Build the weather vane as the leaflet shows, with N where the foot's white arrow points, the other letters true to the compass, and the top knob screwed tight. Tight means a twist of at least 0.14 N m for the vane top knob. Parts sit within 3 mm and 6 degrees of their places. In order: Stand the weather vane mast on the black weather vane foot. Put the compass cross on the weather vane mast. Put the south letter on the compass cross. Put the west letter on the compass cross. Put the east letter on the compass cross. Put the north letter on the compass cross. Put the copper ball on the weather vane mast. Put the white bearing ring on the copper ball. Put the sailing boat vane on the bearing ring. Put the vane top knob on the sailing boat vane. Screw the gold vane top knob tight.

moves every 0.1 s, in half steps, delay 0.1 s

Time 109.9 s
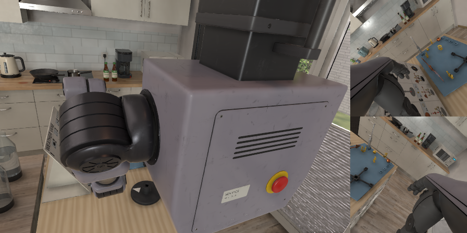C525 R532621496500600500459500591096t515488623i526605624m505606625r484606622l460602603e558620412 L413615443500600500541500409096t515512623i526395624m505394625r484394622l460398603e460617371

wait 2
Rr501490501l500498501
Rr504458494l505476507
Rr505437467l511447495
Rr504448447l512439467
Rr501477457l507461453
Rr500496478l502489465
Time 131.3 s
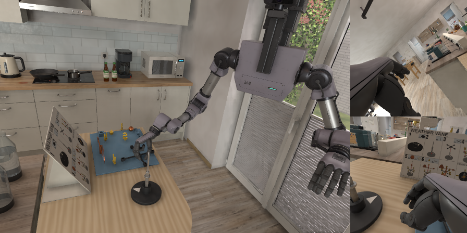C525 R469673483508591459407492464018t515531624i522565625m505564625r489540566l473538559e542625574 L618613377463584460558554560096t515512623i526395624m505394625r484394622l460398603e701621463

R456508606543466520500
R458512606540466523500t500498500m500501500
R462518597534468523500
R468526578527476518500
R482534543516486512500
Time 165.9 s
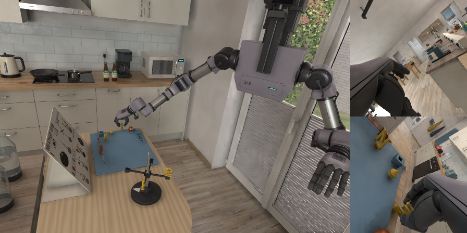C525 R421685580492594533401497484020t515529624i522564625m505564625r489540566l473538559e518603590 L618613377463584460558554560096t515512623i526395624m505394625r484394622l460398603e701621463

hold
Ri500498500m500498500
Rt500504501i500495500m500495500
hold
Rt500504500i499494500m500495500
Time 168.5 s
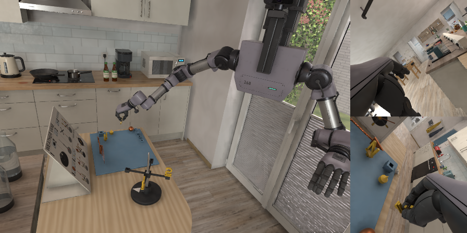C525 R421673580492594533401497484000t515539624i521553625m505554625r488542556l472540551e513588600 L618613377463584460558554560096t515512623i526395624m505394625r484394622l460398603e701621463

B490485510
B483474517
B477464523
B472455528
R497498503 B469449532
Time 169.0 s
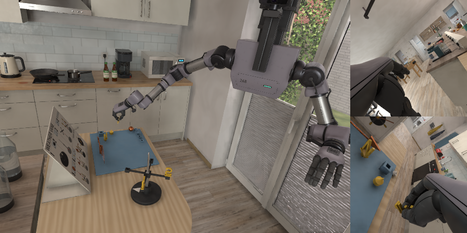C525 R412673582490594533402497479000t515539624i521553625m505554625r488543556l472540550e501588608 L620613390465584458555554563096t515512623i526395624m505394625r484394622l460398603e698621485

B467446534
B466445535
B466446535
B469450532
B472456528
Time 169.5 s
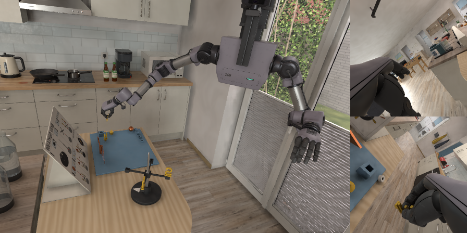C525 R391673585486594531406497467000t515539624i521553625m505554625r488543556l472540550e476588622 L622613422471584454546554570096t515512623i526395624m505394625r484394622l460398603e687621525

B477463524
B482472519
B489482512
hold
hold
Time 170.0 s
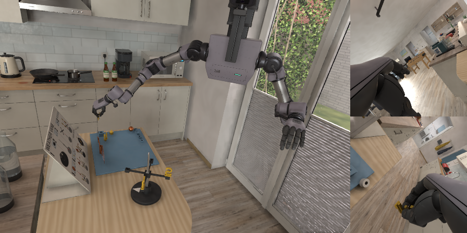C525 R379673586484594530408497460000t515539624i521553625m505554625r488543556l472540550e464588628 L621613439474584452541554573096t515512623i526395624m505394625r484394622l460398603e680621543

hold
hold
hold
hold
R503500497500498500500
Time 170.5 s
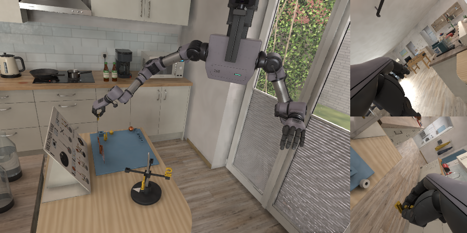C525 R379673585484594530408497460000t515539624i521553625m505554625r488543556l472540550e464588627 L621613438474584452542554573096t515512623i526395624m505394625r484394622l460398603e680621542

R518496481501488499500
R534490461503474500500
R554486437504460499500
R570484420506450497500
R579482409506442497500
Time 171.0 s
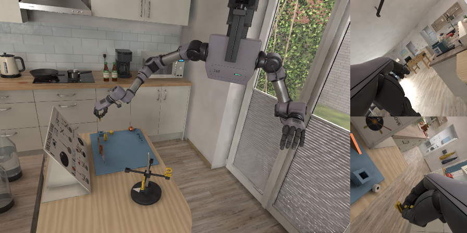C525 R388671576478593528419499441000t515539624i521553625m505554625r488543556l472540550e462582630 L621613438474584452542554573096t515512623i526395624m505394625r484394622l460398603e680621542

R582482406507440499500
R584480405507440499500
R582480406506440500500
R582480406506438500500
R582482406506438500500
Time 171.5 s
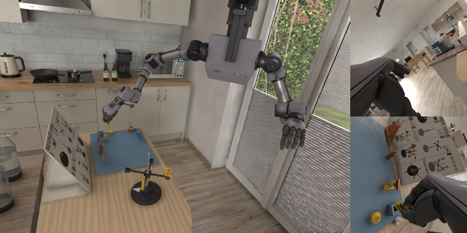C525 R409666551464591519461504408000t515539624i521553625m505554625r488543556l472540550e462581630 L621613438474584452542554573096t515512623i526395624m505394625r484394622l460398603e680621542

R582480406504440502500
R582480406504440502500
R581480407504440504500
R581480407504440504500
R581480407504440504500
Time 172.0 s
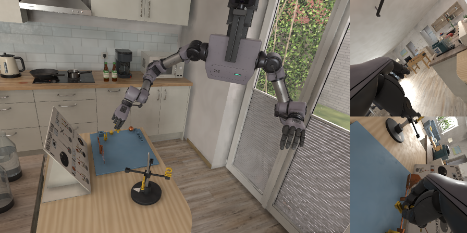C525 R430660526456590501515508401000t515539624i521553625m505554625r488543556l472540550e470599623 L621613438474584452542554573096t515512623i526395624m505394625r484394622l460398603e680621542

R579480409503440506500
R581480407501438507500
R579480409501438507500
R576480411503440506500
R578480407501440507500
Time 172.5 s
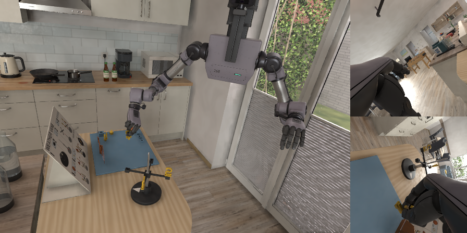C525 R451655501457587478564512424000t515539624i521553625m505554625r488543556l472540550e483619601 L621613438474584452542554573096t515512623i526395624m505394625r484394622l460398603e680621542

R576480409500440506500
R578480410500440506500
R575480410498442507500
R576482409497442506500
R569486415497446506500
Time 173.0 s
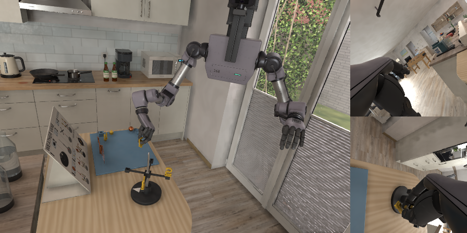C525 R473650476469585456593517467000t515539624i521553625m505554625r488543556l472540550e498625568 L621613438474584452542554573096t515512623i526395624m505394625r484394622l460398603e680621542

R563492424497450503500
R540512452499470501500
R518528478499486501500
R504526496
hold
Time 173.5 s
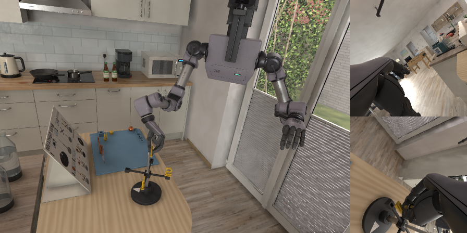C525 R484652462482583447598519497000t515539624i521553625m505554625r488543556l472540550e505622554 L621613438474584452542554573096t515512623i526395624m505394625r484394622l460398603e680621542

hold
hold
R499500501501500501500
R501502499504498504500t500515494i499491497
R503504497504498507500
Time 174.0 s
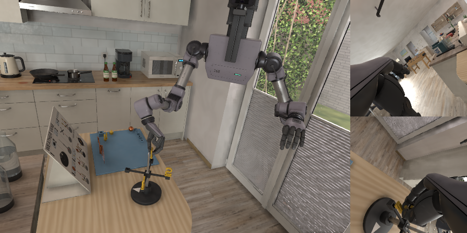C525 R484653462481583448598520497000t514539624i521553625m505554625r488543556l472540550e506622553 L621613438474584452542554573096t515512623i526395624m505394625r484394622l460398603e680621542

R503508497
R501510501
R500512500
R500512500
R500510500
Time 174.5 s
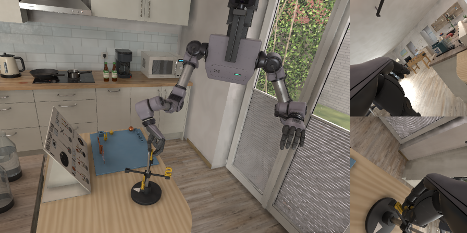C525 R485655462480583449597522498000t514538624i521552625m505554625r488543556l472540550e508622553 L621613438474584452542554573096t515512623i526395624m505394625r484394622l460398603e680621542

R500510500
hold
hold
R500500500t503516494i500494497
hold
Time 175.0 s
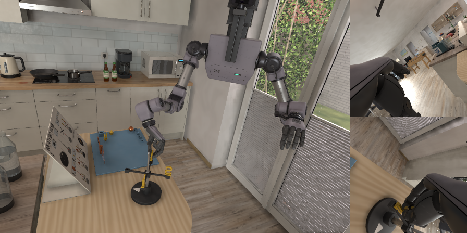C525 R485656462480583449597522498000t513538624i521551625m505554625r488543556l472540550e508622553 L621613438474584452542554573096t515512623i526395624m505394625r484394622l460398603e680621542

hold
hold
hold
hold
R500504500501500501500t501509498i500496499m500495498
R499508501t500501500i500499500m500499500
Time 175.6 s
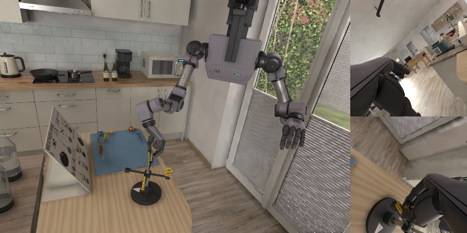C525 R485656462480583449597523498000t514539624i521553625m505554625r488543556l472540550e508622553 L621613438474584452542554573096t515512623i526395624m505394625r484394622l460398603e680621542

Rt500499500i500501500m500501500
hold
R500500500501500499500t500500499i500501499m500501499
Rt500499500i500501500m500501500
R500500500t500496500i500505500m500505500
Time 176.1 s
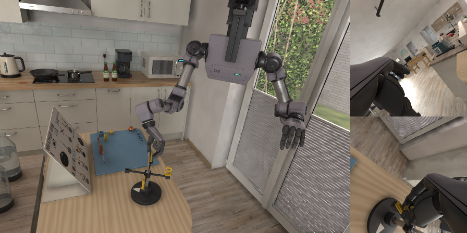C525 R485657462480584450597522498003t514536624i521554625m505555625r488543556l472540550e508622553 L621613438474584452542554573096t515512623i526395624m505394625r484394622l460398603e680621542

Rt500496500
Ri500505500m500504500r500499502l500499502
Ri500503500r500499505l501498505
Rt501500500i500502500r500498507l501498506
R503490506m500501500r500498506l500498505
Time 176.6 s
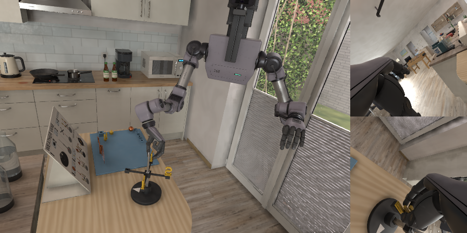C525 R485657462480584450597522498013t514532624i522560625m505561625r488541559l473539554e508622553 L621613438474584452542554573096t515512623i526395624m505394625r484394622l460398603e680621542

R508472517t501499500i500502500r500499505l500499504
R504464537501512499500t500497500i500504500m500504500
R496468558506530497500r500500502l500500502
R485482570507546496500
R478498571509554495500r500500501
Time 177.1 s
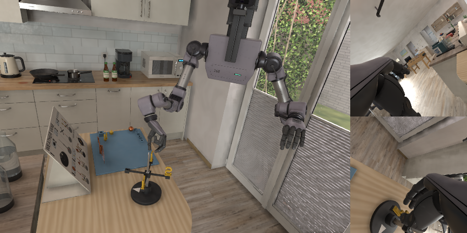C525 R484651471474585455596522485019t515530624i522564625m505564625r489540565l473537559e508627563 L621613438474584452542554573096t515512623i526395624m505394625r484394622l460398603e680621542

R473508568507558493500
R471510567506560492500
R470510565506560489500
R469510564506558489500
R465512562505560490500
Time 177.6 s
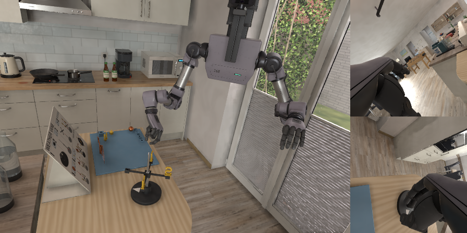C525 R477652490462590479577517438020t515530624i522565625m505565625r489540566l473538559e504630584 L621613438474584452542554573096t515512623i526395624m505394625r484394622l460398603e680621542

R462512559502560490500
R459512556501560489500
R458510555499558490500
R454510553499560490500
R454510550499560490500
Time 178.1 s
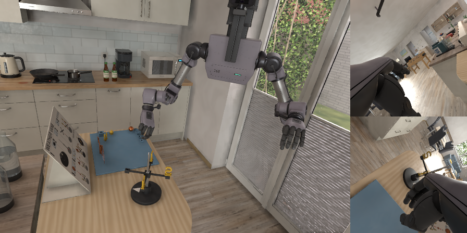C525 R466656506466594500535513407020t515530624i522565625m505565625r489540566l473538559e496626602 L621613438474584452542554573096t515512623i526395624m505394625r484394622l460398603e680621542

R448510547496562490500
R448512544495560491500
R446512544492560491500
R446510541492560491500
R442510540492560494500
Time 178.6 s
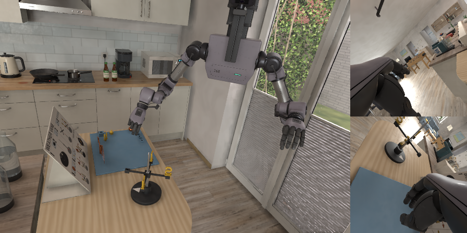C525 R453658519478597511482507402020t515530624i522565625m505565625r489540566l473538559e487618616 L621613438474584452542554573096t515512623i526395624m505394625r484394622l460398603e680621542

R439510537492560494500
R436512537490562495500
R433510534489562497500
R433512531489562497500
R431512528489562499500
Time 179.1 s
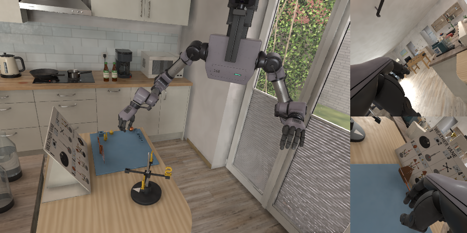C525 R437661528490599512433502426020t515530624i522565625m505565625r489540566l473538559e480611620 L621613438474584452542554573096t515512623i526395624m505394625r484394622l460398603e680621542

R428512525489562502500
R428510522489562502500
R427510521489562502500
R427510521490560504500
R428516522491560505500
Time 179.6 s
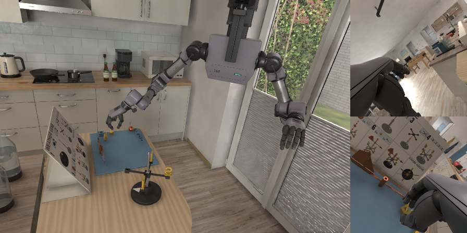C525 R418664534495600505404496473020t515530624i522565625m505565625r489540566l473538559e478612613 L621613438474584452542554573096t515512623i526395624m505394625r484394622l460398603e680621542

R430522521491560508500
R450530513494546505500
R476538506497524503500
R493534501
hold
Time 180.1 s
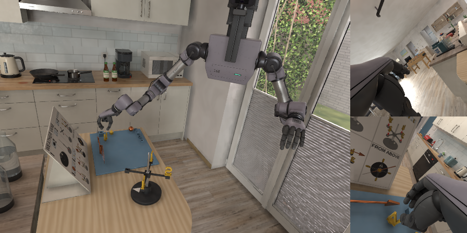C525 R404671538493600501401493512020t515530624i522565625m505565625r489540566l473538559e480617602 L621613438474584452542554573096t515512623i526395624m505394625r484394622l460398603e680621542

R501504499
hold
hold
hold
R501510501
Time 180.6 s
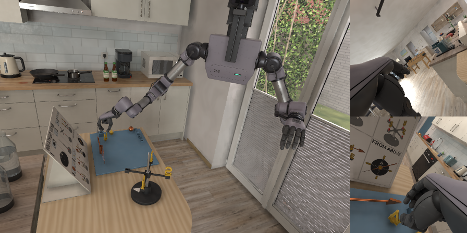C525 R404673538492600501401492512020t515530624i522565625m505565625r489540566l473538559e481617601 L621613438474584452542554573096t515512623i526395624m505394625r484394622l460398603e680621542

R503522503
R503534500500502500500
R501536499
R500534500
R501530501
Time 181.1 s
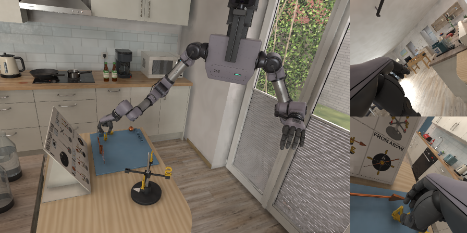C525 R405680538492600501401492512020t515530624i522565625m505565625r489540566l473538559e484620598 L621613438474584452542554573096t515512623i526395624m505394625r484394622l460398603e680621542

R500516500
hold
hold
Rt500501500m500499500
Rt500504500i500496500m500496500
hold
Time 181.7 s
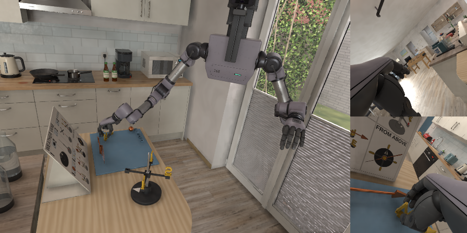C525 R405683538492600501401492512019t515530624i522565625m505564625r489540566l473538559e484620597 L621613438474584452542554573096t515512623i526395624m505394625r484394622l460398603e680621542

Ri500496500m500496500
Rt500503500i500496500m500496500
Ri500496500m500496500
Rt500503500i500496500m500496500
Rt500503500i500496500m500496500
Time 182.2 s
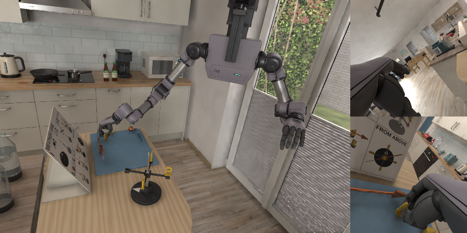C525 R405683538492600501401492512008t515535624i521558625m505558625r489540566l473538559e484620597 L621613438474584452542554573096t515512623i526395624m505394625r484394622l460398603e680621542

Rt500503500i500496500m500496500
Rt500503500i500495500m500495500
Rt500501500i500499500m500499500
Rt501507497i500497498m500498498r500500499l500500499
Rt502514495i500495497m500496497r500500497l500500497
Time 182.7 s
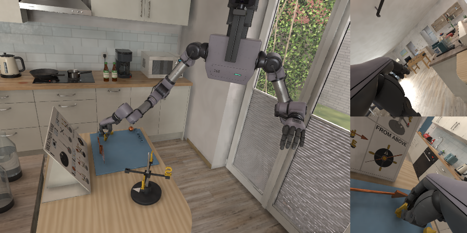C525 R405682538492600501401492512003t515536625i521555626m505554626r489540566l473538559e484620597 L621613438474584452542554573096t515512623i526395624m505394625r484394622l460398603e680621542

Rt502517494i499493497m500493496
R500498500r500500497
R500486500i499492497r500500497l500500498
R500472500t501514495l500500498
R499458501r500500497l500500498
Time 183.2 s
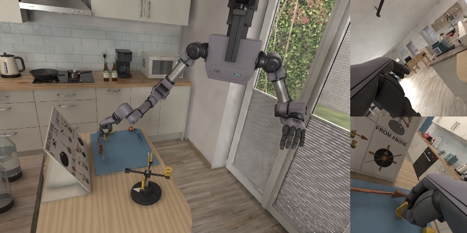C525 R405682538492600501401492512001t515539624i521555625m505554625r489540562l473538556e484620598 L621613438474584452542554573096t515512623i526395624m505394625r484394622l460398603e680621542

R497452500r500501497l500501498
R500456500
R500466500r500501497l500501498
R500482500
hold
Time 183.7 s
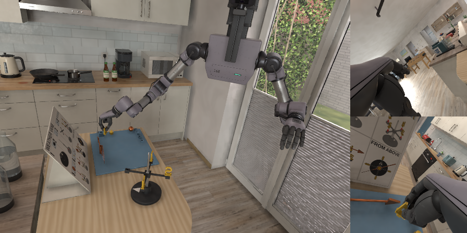C525 R405670538492600501401492512001t515539624i521555625m505554625r488541557l473539553e480616603 L621613438474584452542554573096t515512623i526395624m505394625r484394622l460398603e680621542

Rr500501499l500501499
hold
R503500497500498500500
R512494481500490500500
R523490457500478500500
R539482430500466500500
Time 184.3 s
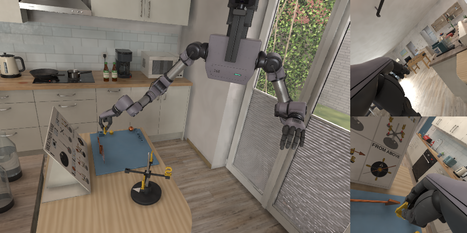C525 R406669536492600501401492507001t515539624i521555625m505554625r488542556l472540551e481617602 L621613438474584452542554573096t515512623i526395624m505394625r484394622l460398603e680621542

R551478410500456500500
R559474395500450500500
R562474390500446500500
R560472391499446499500
R562472390499446499500
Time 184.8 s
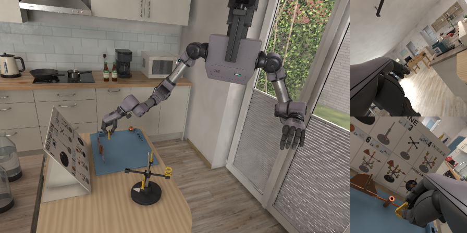C525 R419664513492600499405492470001t515539624i521555625m505554625r488542556l472540551e487622593 L621613438474584452542554573096t515512623i526395624m505394625r484394622l460398603e680621542

R562472390500446500500
R563472388500446500500
R562472390500444500500
R563472388499444499500
R563472388499444499500
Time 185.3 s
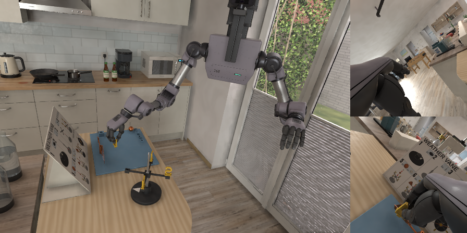C525 R437656481494600495435492424001t515539624i521555625m505554625r488542556l472540551e496624569 L621613438474584452542554573096t515512623i526395624m505394625r484394622l460398603e680621542

R562472390500446500500
R562472390500446500500
R560474391500446500500
R557478399500450500500
R551486410500454500500
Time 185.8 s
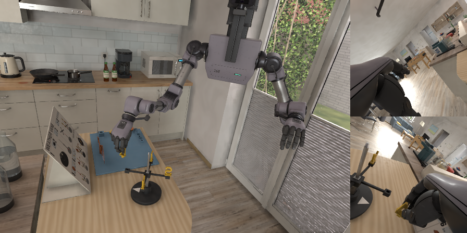C525 R454649451497600493479493403001t515539624i521555625m505554625r488542556l472540551e501615544 L621613438474584452542554573096t515512623i526395624m505394625r484394622l460398603e680621542

R534508442500470500500
R514526474499486499500
R504524496
R500508500
hold
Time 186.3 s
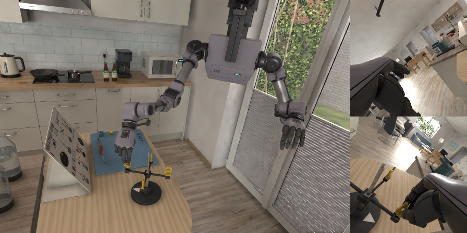C525 R460651441499600493497493400001t515539624i521555625m505554625r488542556l472540551e501609537 L621613438474584452542554573096t515512623i526395624m505394625r484394622l460398603e680621542

hold
hold
hold
R499502501
R499508501500498500500
R500512500
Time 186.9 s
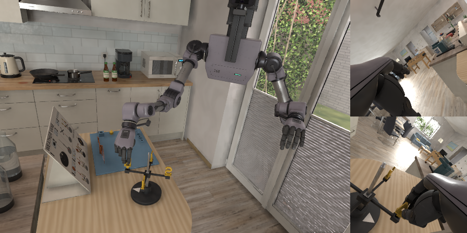C525 R460652441499600493498493400001t515539624i521555625m505554625r488542556l472540551e501610537 L621613438474584452542554573096t515512623i526395624m505394625r484394622l460398603e680621542

R499512499
R500510500
R500510500
R500510500
R500512500
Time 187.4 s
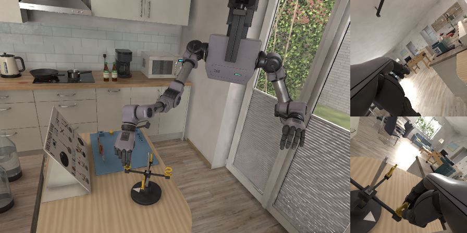C525 R460655441499600493498493400001t515539624i521555625m505554625r488542556l472540551e501609537 L621613438474584452542554573096t515512623i526395624m505394625r484394622l460398603e680621542

R500508500
hold
hold
R500502500t501510496i499494497m500494497
Rt500504499i500498499m500498499
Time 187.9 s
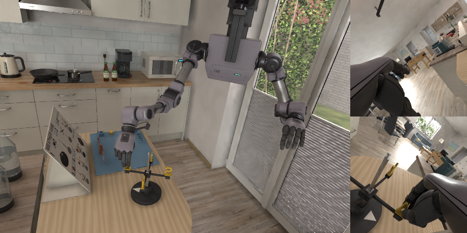C525 R460656441499600493498493400001t515539624i521555625m505554625r488542556l472540551e501609537 L621613438474584452542554573096t515512623i526395624m505394625r484394622l460398603e680621542

Rt500499500i500501500m500501500
hold
Ri500501500m500501500
Rt500499500i500501500m500501500
Rt500497500i500503500m500503500
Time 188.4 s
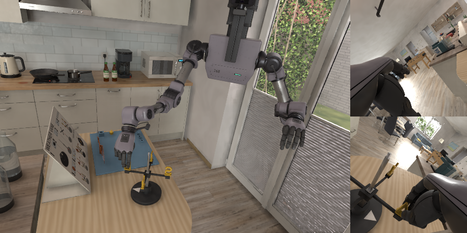C525 R460656441499600493498493400005t515537624i521557625m505556625r488542556l472540551e501609537 L621613438474584452542554573096t515512623i526395624m505394625r484394622l460398603e680621542

R500498500t500496500i500504500m500504500
R501480501t500497500m500504500r500499502l500499502
R500460508t500499500r500499505l500499504
R494452535500494497500t500496500i500504500m500505500r500499505l500499505
R487458569502490496500t500493500i501507500m500507500r500499506l500499505
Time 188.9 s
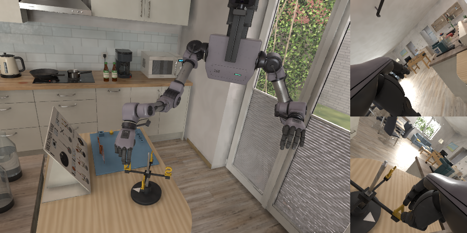C525 R460649444500600492499492400014t515533624i522561625m505561625r488541560l473539555e500611540 L621613438474584452542554573096t515512623i526395624m505394625r484394622l460398603e680621542

R481476601503486492500t500490500i501510500m500510500r500499505l500499504
R478490621503482489500t500489500i501511500m500511500r500499504
R476500628503478489500t500488500i501511500m500511500
R476502631505478487500r500500501
R477502632505478487500r500500501
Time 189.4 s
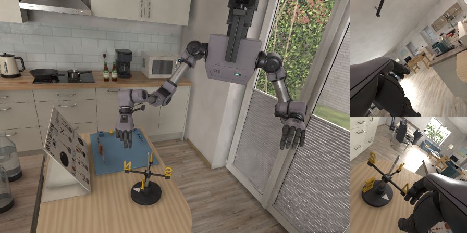C525 R454646474508600495515494401045t515517624i523577625m505577625r489540565l473538559e484617568 L621613438474584453542554573096t515512623i526395624m505394625r484394622l460398603e680621542

R476500631505480487500
R476500633505480487500
R476500631505480487500
R476504631506478486500
R476510631508478488500
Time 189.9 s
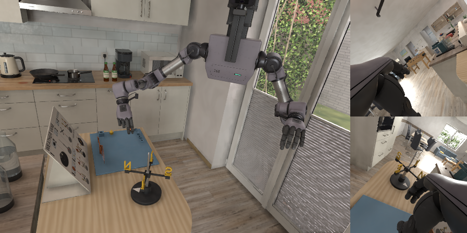C525 R449647508517598502533496406048t514515624i523578625m505578625r489540566l473538559e462598604 L621613438474584453542554573096t515512623i526395624m505394625r484394622l460398603e680621542

R476518628506480489500
R476528628506480489500
R476538625506482489500
R476546619508482490500
R478552615506482492500
